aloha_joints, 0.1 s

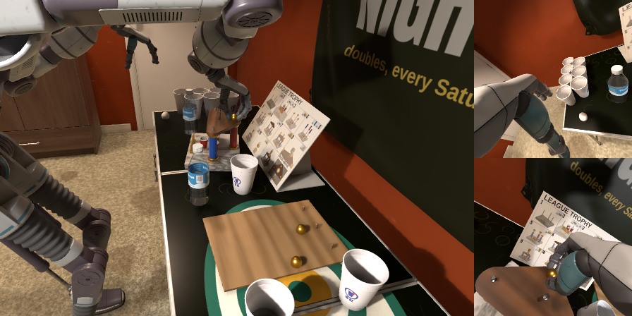R joints 119 6 -119 105 50 -75 119, 639 168 178, 1 2 -100, 99 -11 1, 16, tips 21 38 153, 34 75 154, 8 75 154. L joints -15 31 62 143 48 -90 22, 314 581 284, 2 2 -100, -87 -50 -3, 119, tips 21 14 152, 30 -130 154, 6 -130 154. Torso joints 476. Base. Camera 333 -846 624, 26 81 -52, 96 -28 5
[-0.261, 0.545, 1.076, 2.496, 0.829, -1.570, 0.378, 1.00, 0.021, 0.014, 0.152, 0.030, -0.130, 0.154, 0.006, -0.130, 0.154, 2.073, 0.110, -2.069, 1.840, 0.872, -1.317, 2.083, 0.14, 0.021, 0.038, 0.153, 0.034, 0.075, 0.154, 0.008, 0.075, 0.154, 0.476, 0.000, 0.000, 0.000]

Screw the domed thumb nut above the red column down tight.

[-0.261, 0.545, 1.075, 2.495, 0.829, -1.569, 0.378, 1.00, 0.021, 0.014, 0.152, 0.030, -0.130, 0.154, 0.006, -0.130, 0.154, 2.009, 0.009, -1.997, 1.694, 1.072, -1.618, 2.395, 0.01, 0.023, 0.055, 0.148, 0.033, 0.068, 0.151, 0.008, 0.068, 0.151, 0.477, 0.000, 0.000, 0.000]
